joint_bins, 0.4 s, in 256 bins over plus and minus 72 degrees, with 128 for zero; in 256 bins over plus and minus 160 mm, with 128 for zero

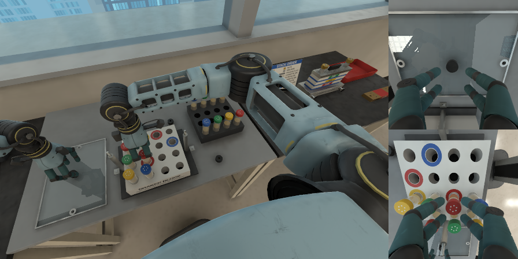R joints 86 17 -93 96 -95 86 87, 426 7 144, 0 0 -100, -99 13 0, 28, tips 18 -23 131, 19 21 131, -19 21 131, -19 -21 131. L joints 95 45 -119 84 -83 65 28, 524 271 68, 0 0 -100, 99 -15 0, 43, tips 19 29 131, 19 -30 131, -19 -30 131, -19 30 131. Torso joints 740. Base. Camera 120 -32 611, 53 -27 -81, -45 -89 0

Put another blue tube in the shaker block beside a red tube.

131 156 131 144 131 131 116 76 128 130 128 128 126 128 128 127 128 128 129 128 128 128 128 128 128 128 128 99 128 128 128 128 128 128 128 128 128 128 128 128 128 128 128 128
